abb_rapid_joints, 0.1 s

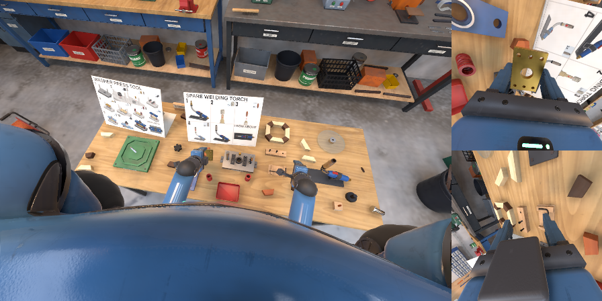R joints 11 -24 116 0 -51 80, 422 -286 135, 63 -12 -77, -77 -2 -64, 65. L joints -6 -25 116 0 -51 -80, 422 176 139, 64 -6 -76, 77 9 64, 58. Torso joints 838. Base. Camera 91 2 923, 43 8 -90, 17 -99 0
T_ROB_R: MoveAbsJ [11.2,-24.0,115.6,0.4,-51.4,79.6], vmax, fine, tool0;
T_ROB_R: g_MoveTo 64.7;
T_ROB_L: MoveAbsJ [-6.2,-24.7,116.2,-0.4,-51.3,-79.9], vmax, fine, tool0;
T_ROB_L: g_MoveTo 57.9;
Set_torso [838.4];
Set_base [0.0,0.0,0.0];

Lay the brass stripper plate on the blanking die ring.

T_ROB_R: MoveAbsJ [10.8,-24.1,115.7,0.0,-51.4,80.1], vmax, fine, tool0;
T_ROB_L: MoveAbsJ [-5.8,-24.9,116.4,0.0,-51.2,-80.4], vmax, fine, tool0;
T_ROB_L: g_MoveTo 47.8;
